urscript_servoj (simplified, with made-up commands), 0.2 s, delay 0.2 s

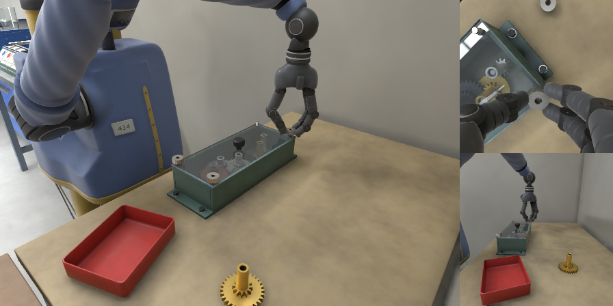R joints 131 3 -98 100 -76 39 143, 592 206 926, 0 0 -100, 70 71 -1, 17, tips 0 -21 176, 15 19 178, -15 19 178. Torso joints 353. Base. Camera 1000 -501 1283, -58 65 -48, 74 67 0
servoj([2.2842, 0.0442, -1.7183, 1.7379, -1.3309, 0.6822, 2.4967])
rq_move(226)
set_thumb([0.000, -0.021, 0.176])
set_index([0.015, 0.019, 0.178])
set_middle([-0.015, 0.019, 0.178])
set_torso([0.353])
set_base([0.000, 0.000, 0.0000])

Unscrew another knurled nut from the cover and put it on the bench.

servoj([2.3410, 0.0390, -1.7903, 1.7507, -1.2357, 0.7205, 1.9058])
rq_move(252)
set_thumb([0.000, -0.010, 0.172])
set_index([0.015, 0.011, 0.175])
set_middle([-0.015, 0.009, 0.175])
set_torso([0.354])
set_base([0.000, 0.000, -0.0001])
